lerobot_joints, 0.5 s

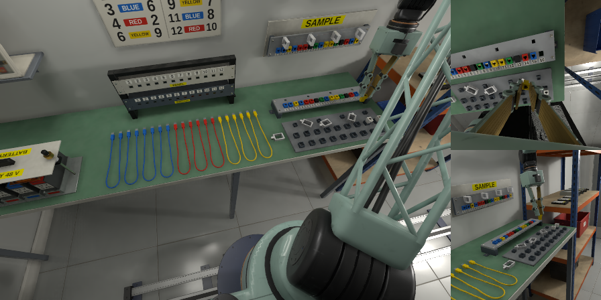R joints 42 48 86 -7 61 -19, 600 -568 977, -25 9 -97, -33 -94 0, 20. Torso joints 163. Base. Camera 48 195 1579, 53 -12 -84, -22 -98 0
{"j1.pos": 42.4, "j2.pos": 47.8, "j3.pos": 85.5, "j4.pos": -6.7, "j5.pos": 60.7, "j6.pos": -19.1, "grip.pos": 12, "t1.pos": 162.9, "forward.pos": 0.0, "left.pos": 0.0, "turn_left.pos": 0.0}

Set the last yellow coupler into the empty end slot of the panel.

{"j1.pos": 44.6, "j2.pos": 50.2, "j3.pos": 79.4, "j4.pos": -1.1, "j5.pos": 65.4, "j6.pos": -2.9, "grip.pos": 7, "t1.pos": 162.9, "forward.pos": 0.0, "left.pos": -0.1, "turn_left.pos": 0.0}
